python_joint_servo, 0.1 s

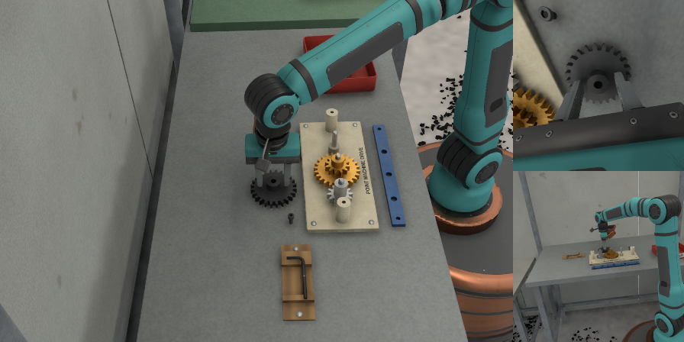R joints -35 4 103 0 73 118, 576 362 36, 0 0 -100, 99 13 0, 48. Camera 469 1198 971, 11 -67 -73, -99 -13 -4
arm.servo_j([-0.613, 0.073, 1.794, 0.001, 1.271, 2.056])
arm.gripper.move(0.048)

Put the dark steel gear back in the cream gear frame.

arm.servo_j([-0.614, 0.077, 1.804, 0.001, 1.257, 2.057])
